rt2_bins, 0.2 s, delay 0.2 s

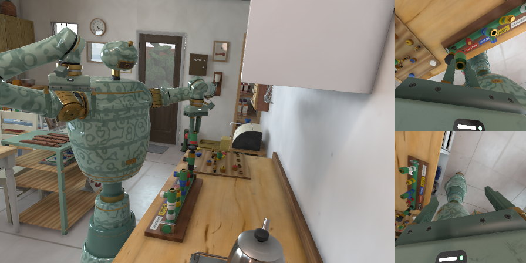R 251 -331 442, 0 0 -100, -50 -87 0, 110. L 363 198 321, 0 1 -100, -30 -95 -1, 22. Base. Camera 999 -735 619, -53 80 -26, 82 57 8

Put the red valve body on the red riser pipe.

0 128 128 128 128 128 128 0 129 120 94 128 128 132 255 128 128 128
